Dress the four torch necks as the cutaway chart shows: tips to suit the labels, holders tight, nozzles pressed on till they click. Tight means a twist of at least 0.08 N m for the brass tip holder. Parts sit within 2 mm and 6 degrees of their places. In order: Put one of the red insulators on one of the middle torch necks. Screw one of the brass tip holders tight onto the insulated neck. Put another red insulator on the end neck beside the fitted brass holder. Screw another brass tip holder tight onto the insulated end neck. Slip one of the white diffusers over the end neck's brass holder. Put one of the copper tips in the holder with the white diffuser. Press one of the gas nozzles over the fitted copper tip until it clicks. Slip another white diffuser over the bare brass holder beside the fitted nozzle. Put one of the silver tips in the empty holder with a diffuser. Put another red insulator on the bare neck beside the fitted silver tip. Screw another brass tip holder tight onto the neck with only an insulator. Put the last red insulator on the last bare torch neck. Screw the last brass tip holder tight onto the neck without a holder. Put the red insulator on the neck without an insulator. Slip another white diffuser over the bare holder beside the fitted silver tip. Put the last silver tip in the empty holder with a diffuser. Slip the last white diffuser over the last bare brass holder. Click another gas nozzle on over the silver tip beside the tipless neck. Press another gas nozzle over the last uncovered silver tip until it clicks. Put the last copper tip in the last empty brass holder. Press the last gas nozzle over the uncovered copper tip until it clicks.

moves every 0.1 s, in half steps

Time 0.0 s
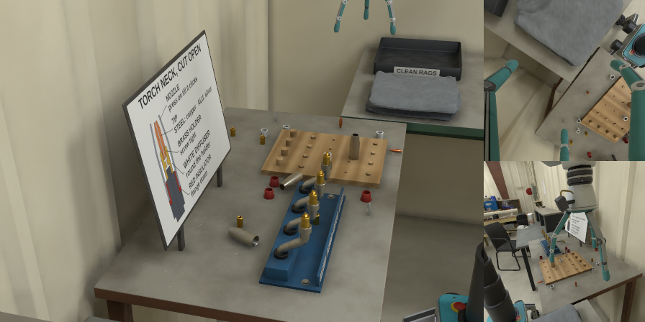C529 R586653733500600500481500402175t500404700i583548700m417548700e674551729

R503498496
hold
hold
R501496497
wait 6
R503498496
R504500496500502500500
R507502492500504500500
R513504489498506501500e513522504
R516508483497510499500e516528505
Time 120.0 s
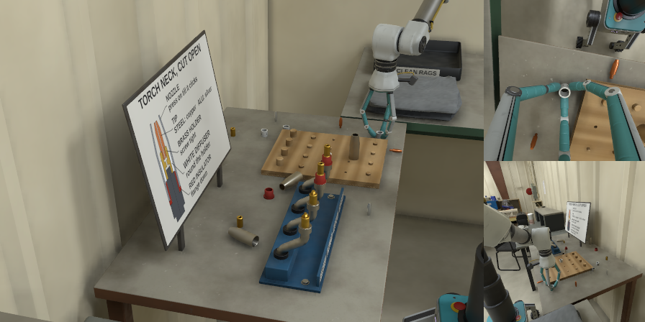C529 R592718678500600500442500418017t500486700i513508700m487508700e654600728

Rt500510495i486492493m514492493
R501496497t500511496i486492494m514491494
R501484497
R501470497m514492495
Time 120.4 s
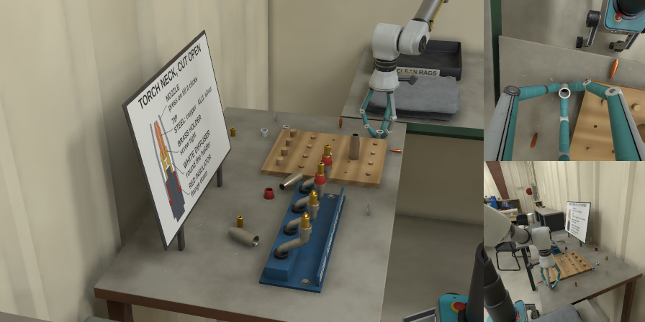C529 R592718678500600500442500418015t500486699i512507699m487507699e654600728

R501454497
R503446496
R502456499
hold
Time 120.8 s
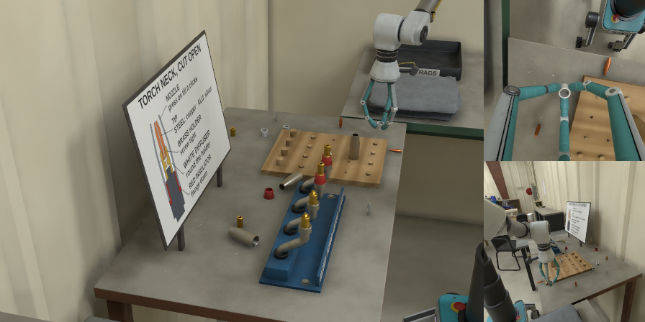C529 R592711678500600500442500418015t500486699i512507699m487507699e656597729

hold
hold
hold
R491482478
R476468456
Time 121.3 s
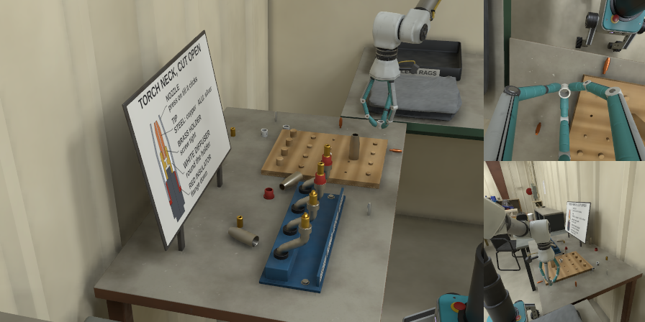C529 R592710677500600500442500418015t500486699i512507699m487507699e656596729

R461452426
R450442404
R446436388e411518473
R444434378e399516468
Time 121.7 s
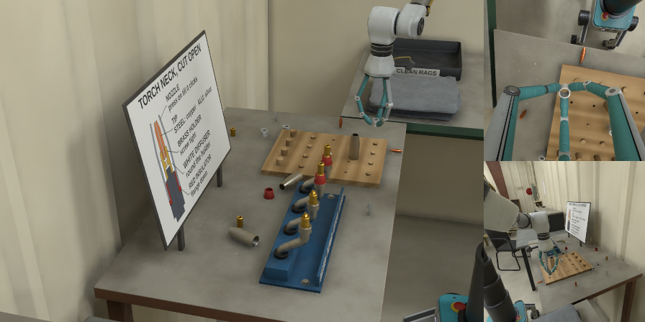C529 R585702665500600499442500418015t500486699i512507699m487507699e645599726

R443432377
R442434375
R444432374
R444432374498500501500
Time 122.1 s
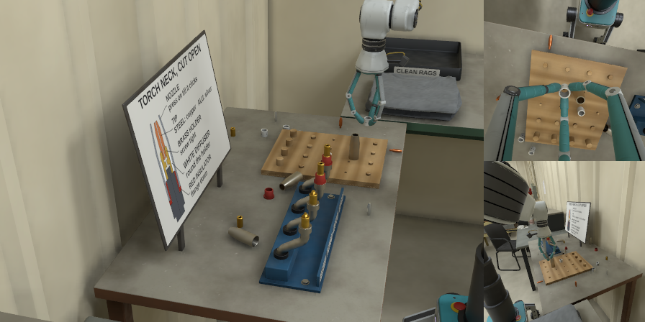C529 R575692646500600500442500418015t500486699i512507699m487507699e627602719

R444432374
R444434374e392494427
R444434374
R443436372
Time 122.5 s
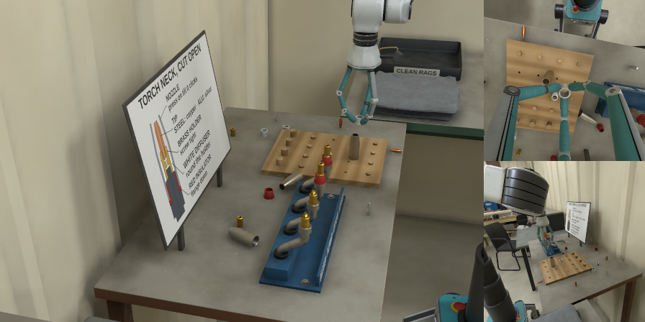C529 R566682626500600499442499418015t500486699i512507699m487507699e609602707

R441442373
R436448371498500501500
R431460371
R427470371
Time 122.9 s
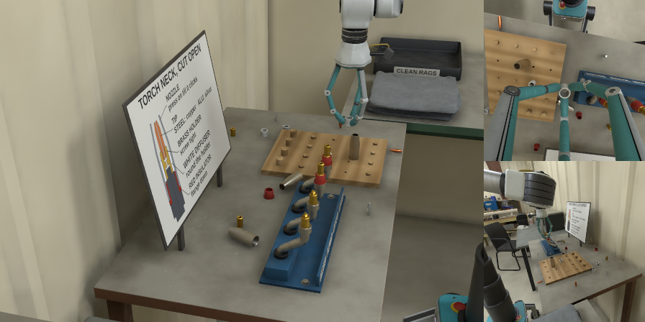C529 R556674606500600499442499418015t500486699i512507699m487507699e593601691

R427482378e428490388
R430494387
R444506410t500509497m515492494
R461514435
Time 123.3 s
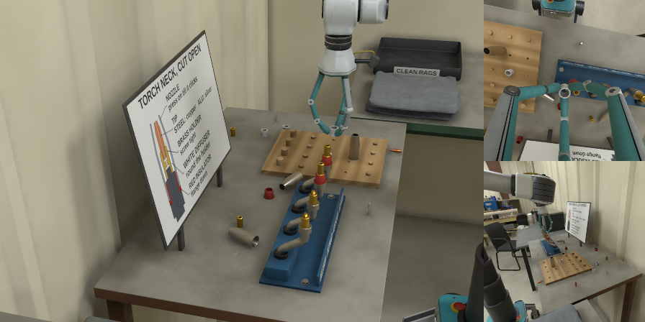C529 R545672589500600499442499418015t500486699i512507699m488507699e583600673

R477514462
R490508480
hold
hold
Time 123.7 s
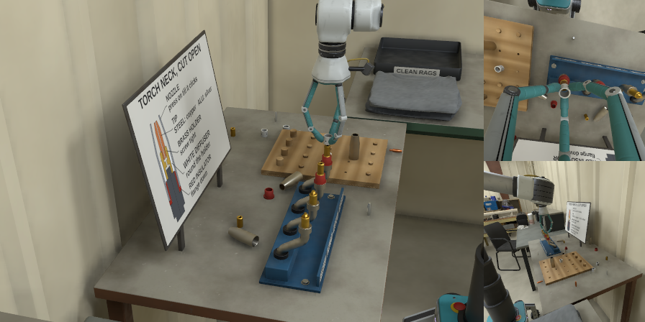C529 R541674584500600499442499418015t500486699i512507699m488507699e581601668

hold
hold
R502500499
R500504500498500501500
hold
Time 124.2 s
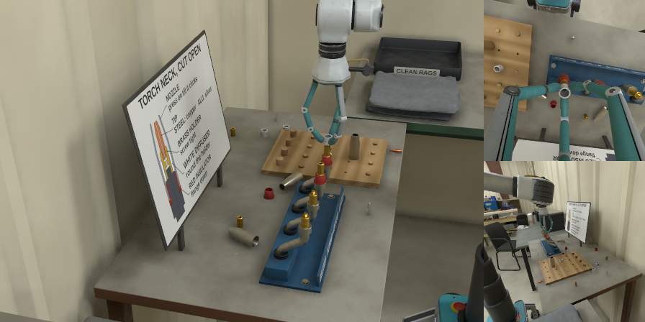C529 R541675584499600498442498418015t500486699i512507699m488507699e581601668

R502504499
R501504497
R503504496
R501506497
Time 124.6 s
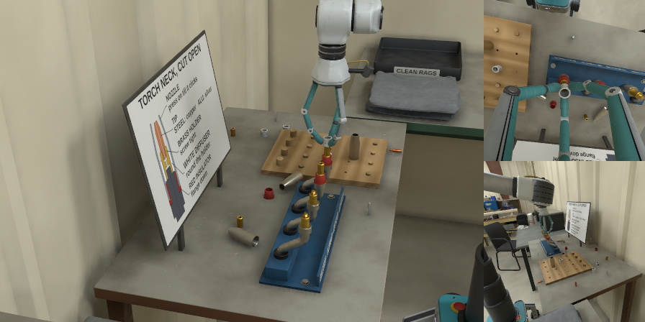C529 R541675584499600497442497418015t500486699i512507699m488507699e581602669

R501506497
R501508497
R501510497
R502512499
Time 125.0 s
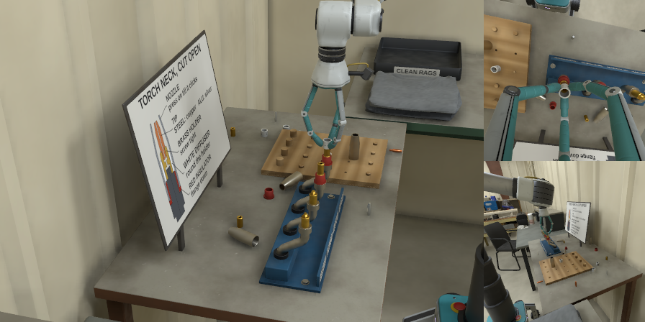C529 R541677584499600497442497418015t500486699i512507699m488507699e582603669

R502514499
R502514499
R503514496
R503514496
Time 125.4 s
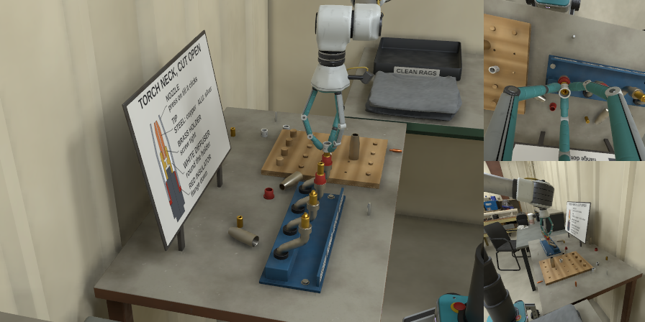C529 R541679584499600497442497418015t500486699i512507699m488507699e582604669

R503514496
R503514496
R501512497
R501508497
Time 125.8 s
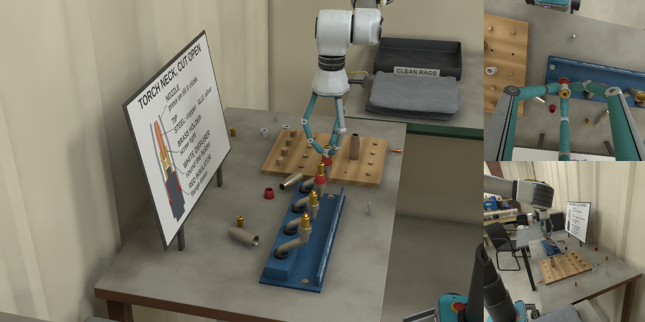C529 R541682584499600497442497418015t500486699i512507699m488507699e582605668

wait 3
Rt500505499i493496498m507496498
Rt500499500i500500501m500500501
Ri501500500m499500500
Rt500499500i501501500m499501500
Rt500498500i502501499m499501499
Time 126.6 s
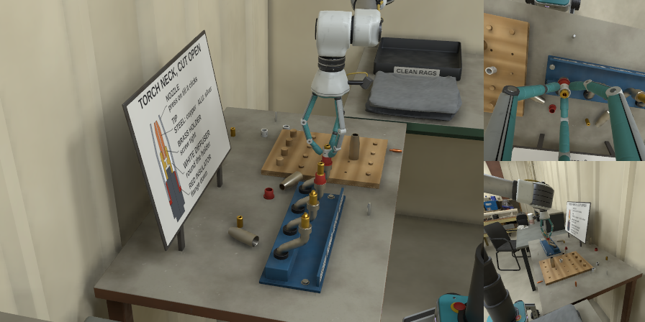C529 R541682584499600497442497418019t500484699i514508700m486508700e582606668

Rt500497500m498501500
Rt500494500i505503500m495503500
Rm495503500
hold
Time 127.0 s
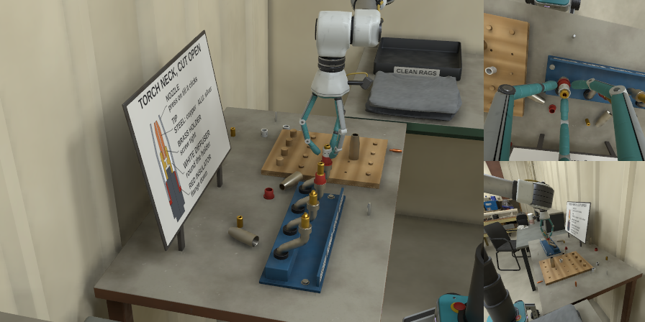C529 R541682584499600497442497418031t500478699i519511699m481511700e582606668

Rt500499500
R502496499
R502494499i501500500
R502478499t500504500i496498500m504497500
R503454496
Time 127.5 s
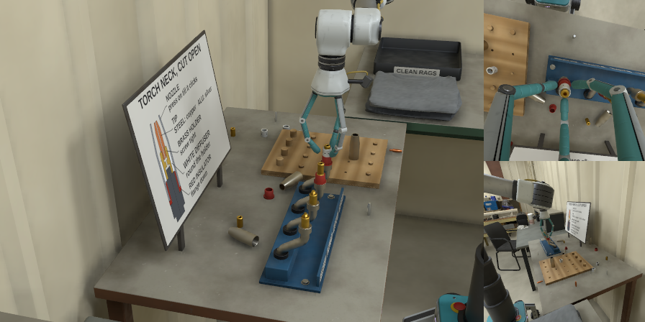C529 R541681584499600497442497418027t500480699i517510699m482510699e582605668

R503436501t500504500m504498500
R505432511t500504499i495497498m505497498
R510446533502502499500t500501500i500499500m501500500
R514470560502504499500
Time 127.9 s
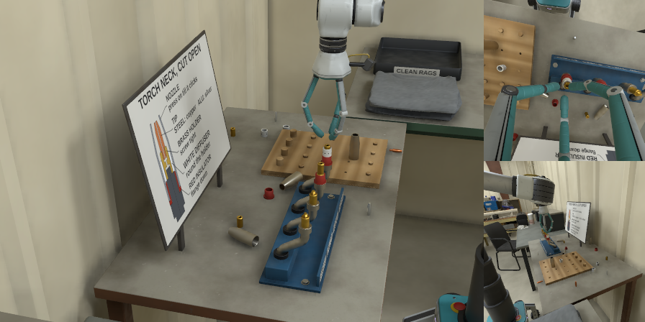C529 R542671587499600498442497419020t500483699i514508699m486508699e582601671

R522498589502506499500t500499501i502501501e537492582
R528518614502506499500e553498601
R531532630502506499500
R532540636502506499500
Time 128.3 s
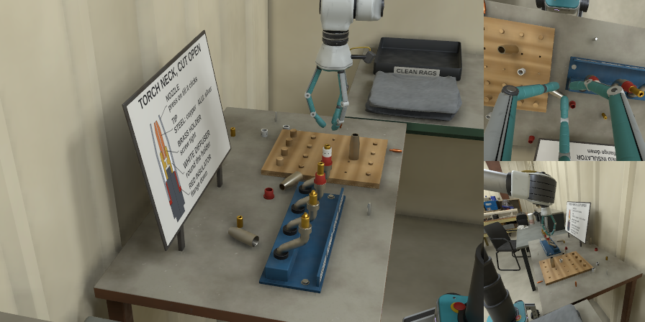C529 R546674605499600498439498421021t500483700i515508699m486509699e589600685

R533544638502506499500
R531544639502506499500
R533546638502506499500
R533546638502506499500
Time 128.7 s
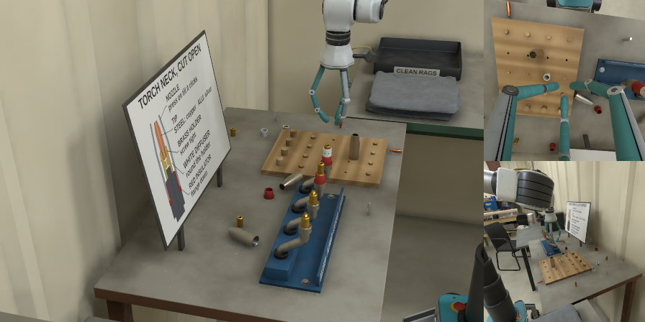C529 R550682627499600499437498423021t500483700i515508699m486509699e602602701

R533546638502506499500e597494586
R534546640502506499500e598490579
R532544640502508499500e597484572
R534544640
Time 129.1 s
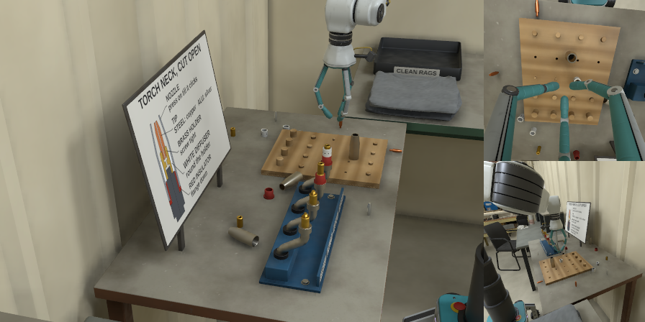C529 R555689649500600499434499425021t500483700i515508699m486509699e617601713

R531544639502508499500
R531544639
R531546639503506501500
R532546640503506501500
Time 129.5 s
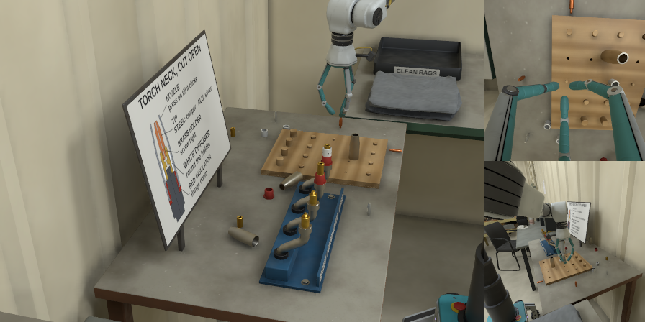C529 R560697671500600500431500427021t500483700i515508699m486509699e631599721

R531546634501506502500
R530546628500506500500
R527544607500506500500
R521542581
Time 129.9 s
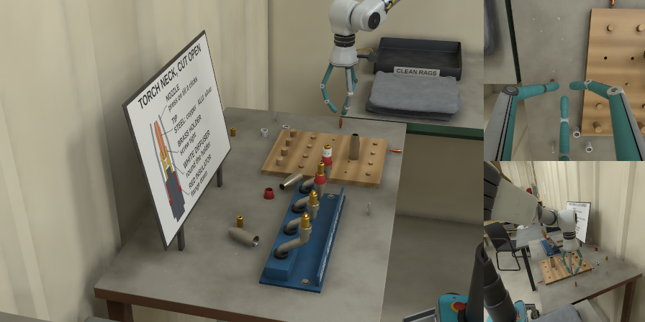C529 R565704691500600499429500430021t500483700i515508699m486509699e642598726

R513532554
R507520528
hold
hold
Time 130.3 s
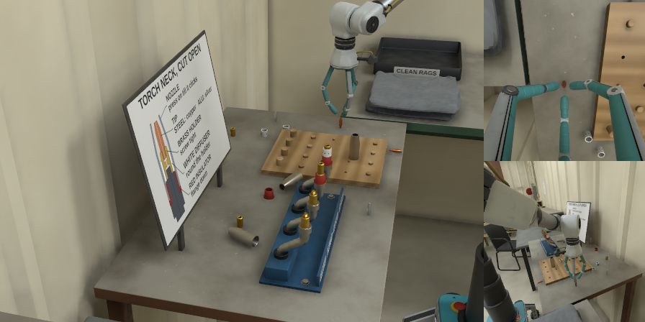C529 R566708696500600499429500430021t500483700i515508699m486509699e644598726

hold
hold
R504518498e495502498
R504538498t500502500i498499500m501499500
R501548497t500505499i495497499m505497499
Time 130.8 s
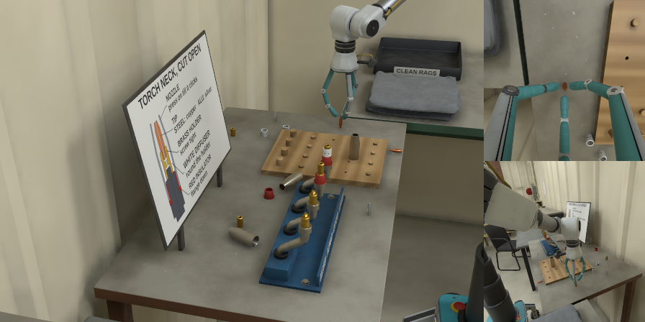C529 R566710697500600500429500430021t500483700i515508699m486508699e644599726

R501546497t500501500i499499500m501499500
R503532496
hold
hold
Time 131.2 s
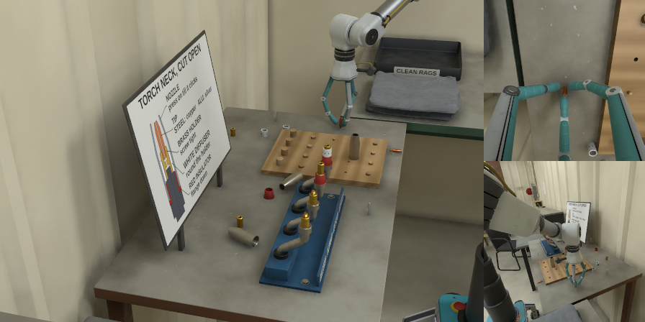C529 R566717696500600500429500430017t500484700i513507699m487507699e642601725

Rt500503500i498499500m502499500
Rt500505500i496498500m504498500
Rt500505500
Rt500505500i496498500m504498500
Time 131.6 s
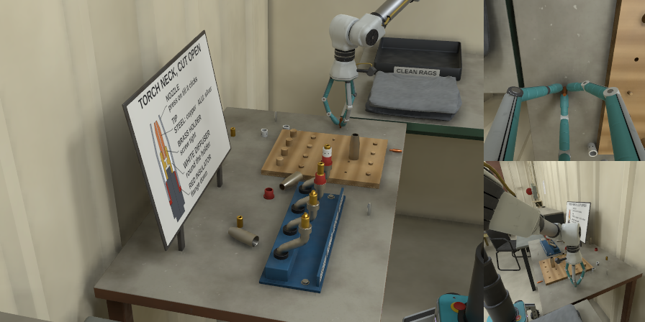C529 R566717696500600500429500430009t500490700i510505699m490506699e642601725

Rt500505500i496498500m504498500
Rt500501500i499500500m501500500
Rt500504498i495497497m506496497
Rt500508496i489494495m511493495
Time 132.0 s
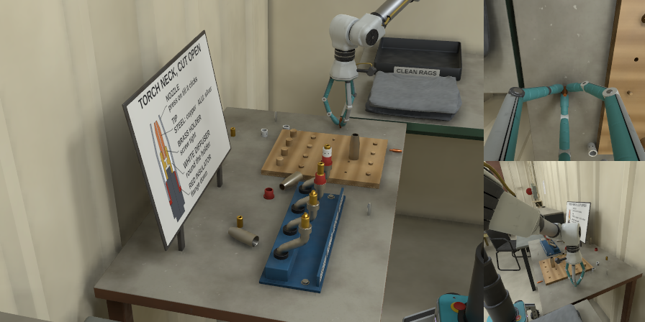C529 R566717696500600500429500430006t500491699i509505699m492505699e642601725

R501494497t500511496i486492494m514492494
R501484497t500510496
R501468497
R502452499
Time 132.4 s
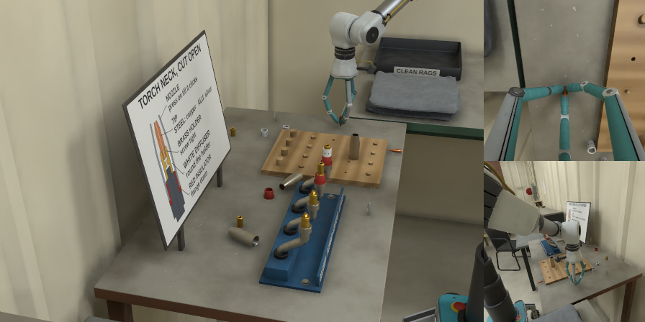C529 R566714696500600500429500430005t500493699i508505699m492505699e643601725

R502444499m513492494
R501456497
R501472497
hold
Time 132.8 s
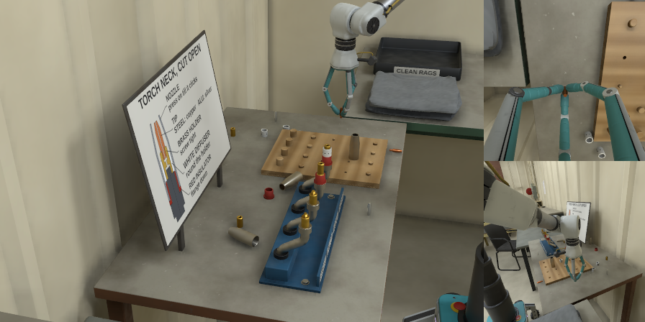C529 R566708696500600500429500430005t500492699i508505699m492505699e644598726

hold
hold
hold
R493484477
R484470454
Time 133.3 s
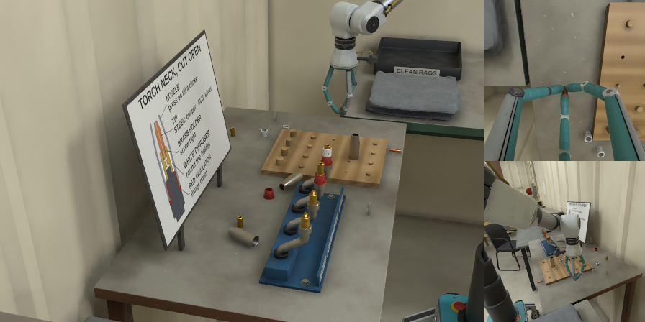C529 R565707695500600500429500430005t500492699i508505699m492505699e644598726

R475456423
R472448400e455500487
R472442382e444500481
R473440375500500500500
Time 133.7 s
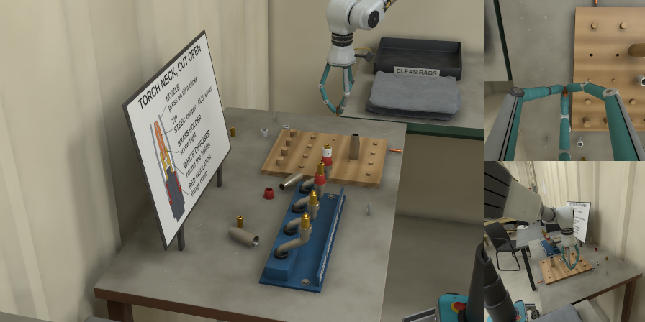C529 R561699680500600500429500430005t500492699i508505699m492505699e638598724

R475442369498500501500
R476442367
R475442365
R475440365
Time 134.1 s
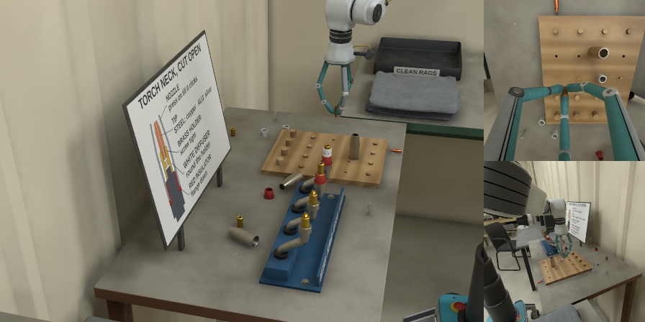C529 R557692662499600499429499430005t500492699i508505699m492505699e627600719

R475440365497500499500e419500454
R476442367
R476442367
R476444367498500501500
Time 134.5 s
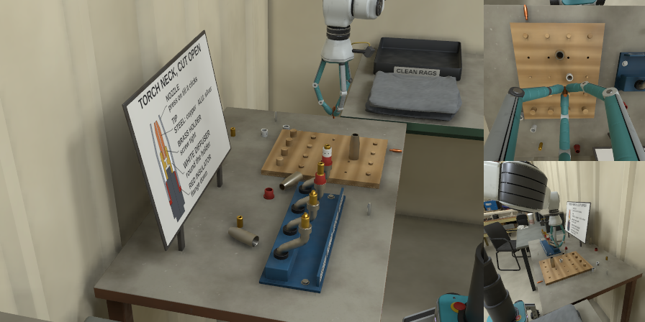C529 R553683642500600498428498430005t500492699i508505699m492505699e613600711

R475446365
R475450365498500501500
R475456360e417496414
R472462360498500501500e418492407
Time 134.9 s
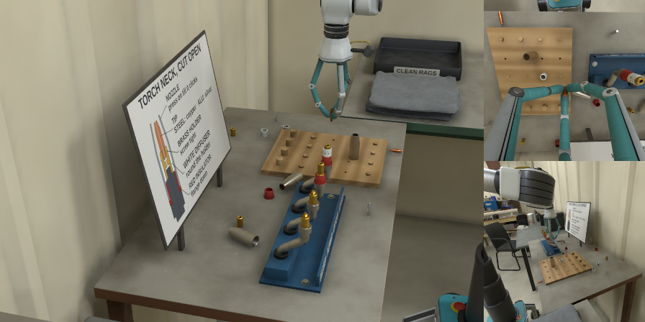C529 R548675618499600497428498430005t500492699i508505699m492505699e599600699

R473470357
R474478359498500501500
R475484365
R478490375
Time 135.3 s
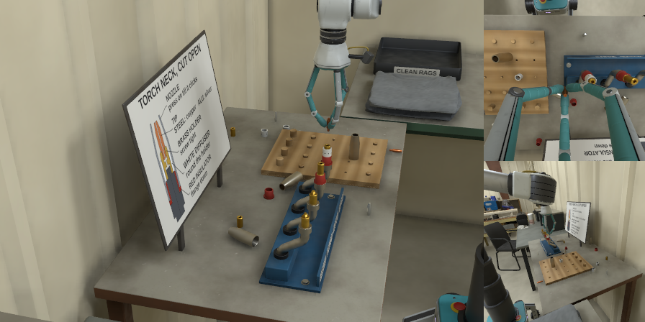C529 R543671596499600497428497430005t500492699i508505699m492505699e587600682

R487498397t500508497i486493494m513491494
R495504422
R501506453
hold
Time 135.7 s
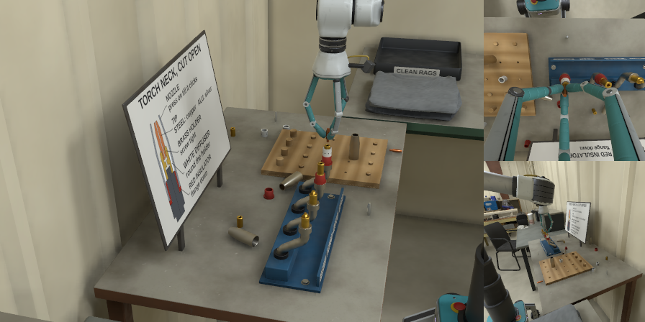C529 R542672585499600497428497430005t500492699i508505699m492504699e582601670

R503502492498500501500
hold
hold
R501498497
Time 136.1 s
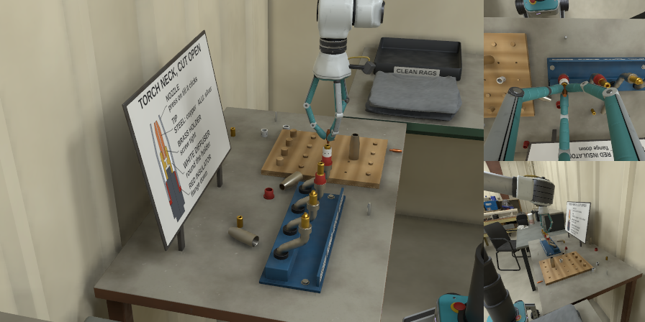C529 R542672584499600496429496430005t500492699i508505699m492504699e582602670

hold
R500500496503500501500
R500502496505500502500
R500506496
R500508496
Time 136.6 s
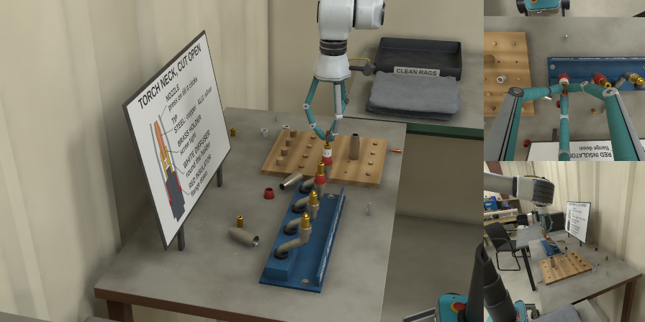C529 R541673584498600498429497430005t500492699i508505699m492504699e581602669

R501508497503500501500
R501508497
R503508496
R503508496
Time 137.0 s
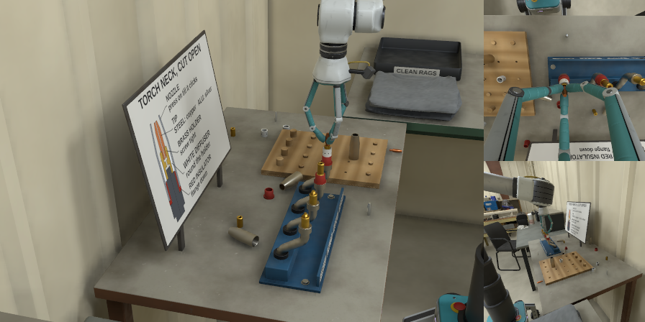C529 R541675584498600499429498430005t500492699i508504698m492504699e581602668

R501508497
R501508497
hold
hold
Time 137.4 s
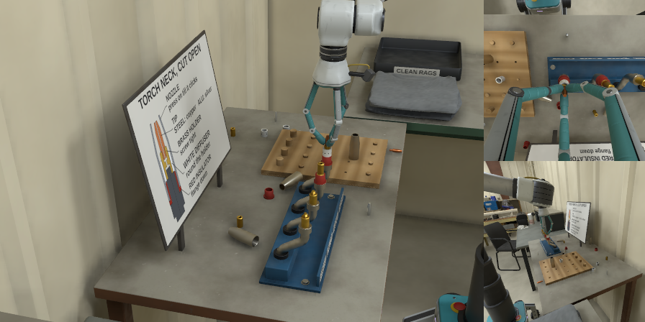C529 R541676584498600499429498430005t500492699i508504698m492504699e581603668

Ri487493495m514493494
hold
hold
Rt500505499i493497498m507496498
Rt500499500i499500500m500499500
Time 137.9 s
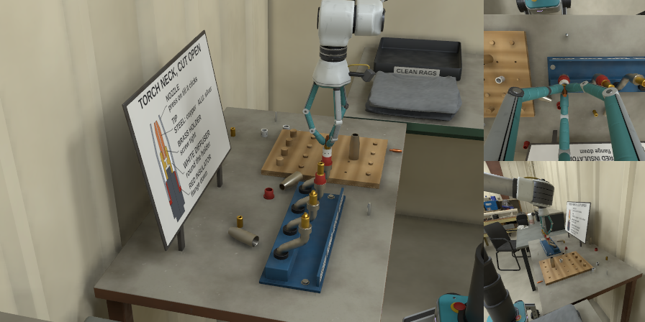C529 R541676584498600499429498430005t500492699i508504699m492505699e581603668

Ri501501500m499500500
Rt500499500i501501500m499501500
Rt500498500i502501500m498501500
Rt500497500i502501500m498502500
Rt500494500i504502500m496503500
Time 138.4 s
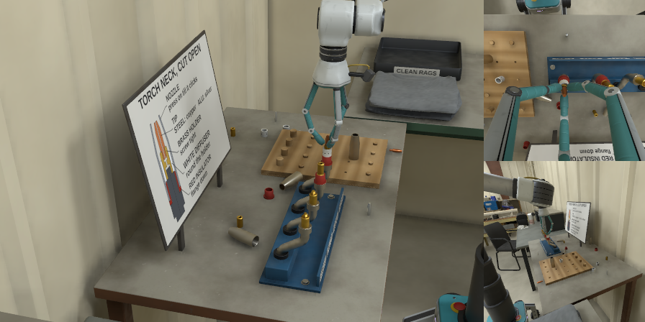C529 R541676584498600499429498430013t500487699i511506699m489506699e582603668

Ri504502500m496502500
Ri503502500m497502500
hold
R502496499
R502492499
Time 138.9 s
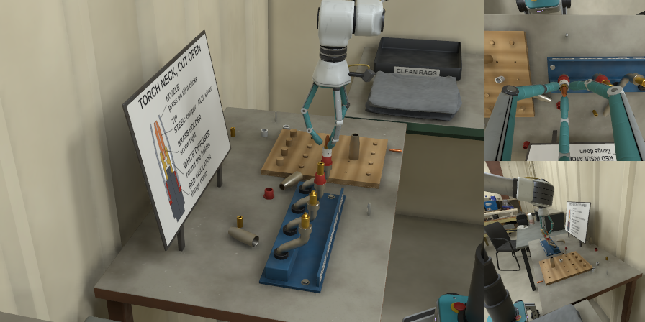C529 R541676584498600499429498430021t500483699i515508699m485509699e582603668

R502480499
R503460496
R505448502t500493500i505503500m495503500
R513446512t500490500i508505500m492504500
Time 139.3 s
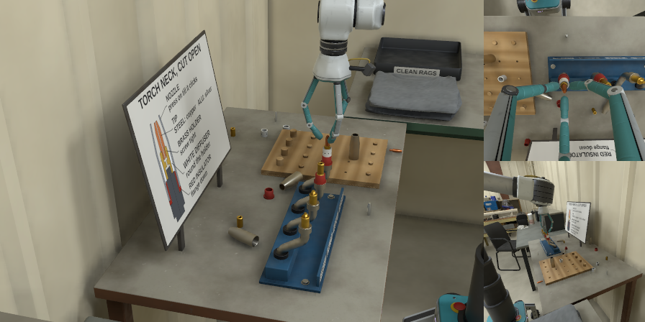C529 R541672584498600498429497430024t500481699i516509699m484509699e581601669

R524464530e510480538
R538486553501500497500t500497500e522488558
R547510575m499501500
R552530595
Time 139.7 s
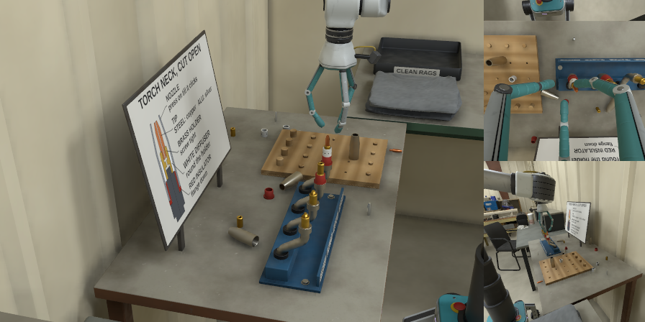C529 R546668591498600499428498430040t500473699i523513699m477513699e584599676

R553544606
R552552613502500499500
R550558614
R548560614
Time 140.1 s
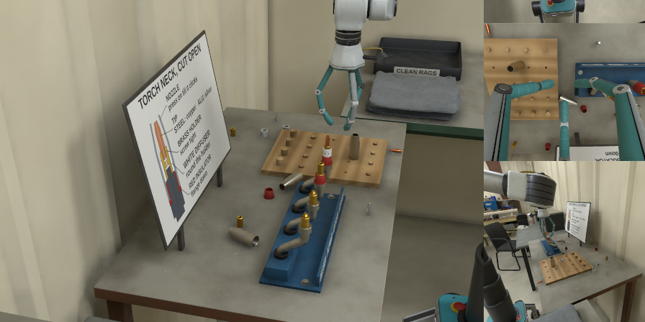C529 R554676609499600499429498430040t500473699i523513699m477513699e594602692

R548560614
R548560614502500499500e588504586
R547560611e585500576
R544558601502500499500e583502568
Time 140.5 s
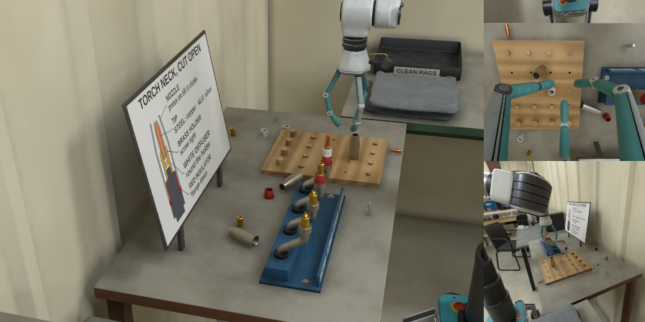C529 R561686627499600499428499430040t500473699i523513699m477513699e608604706

R542552584
R536544563502500499500
R527532540
R516520519
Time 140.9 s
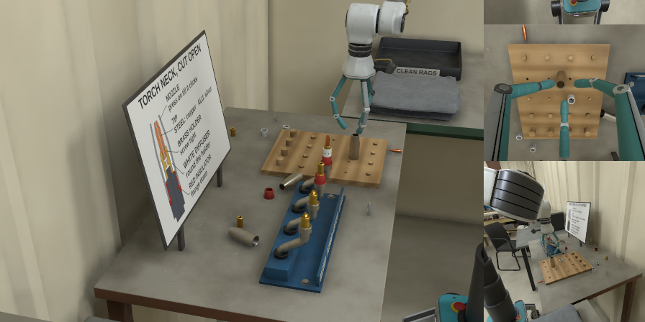C529 R567693639500600500429500430040t500473699i523513699m477513699e618605713

hold
hold
R502498499
hold
hold
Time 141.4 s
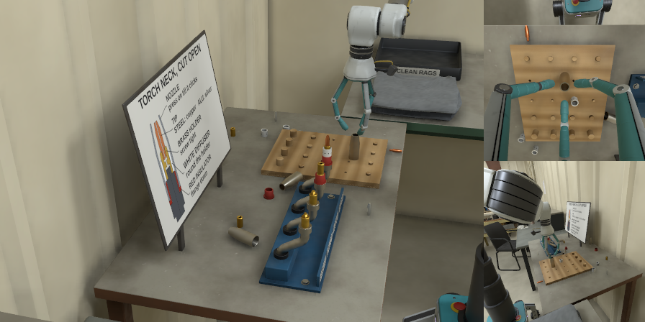C529 R567695640500600500429500430040t500473699i523513699m477513699e619605713

R501518497
R501536497
R503552496
R501554497t500502500i498499500m502499500
